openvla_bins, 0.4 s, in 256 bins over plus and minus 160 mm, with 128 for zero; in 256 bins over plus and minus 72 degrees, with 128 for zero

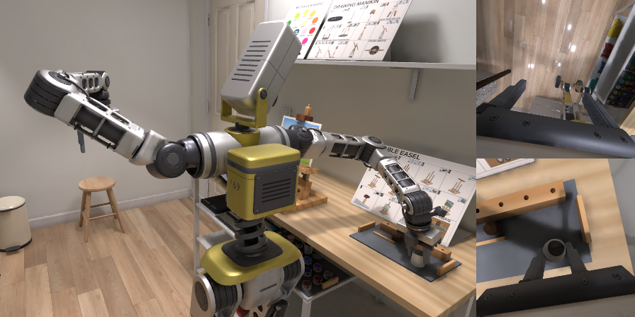R 567 305 1020, 26 85 45, 53 26 -81, 38. L -440 -39 1059, -3 96 29, 84 -13 52, 110. Base. Camera 612, 3 -96 -29

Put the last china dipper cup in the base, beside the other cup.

131 94 93 128 129 128 77 128 128 128 128 128 128 255 128 128 128
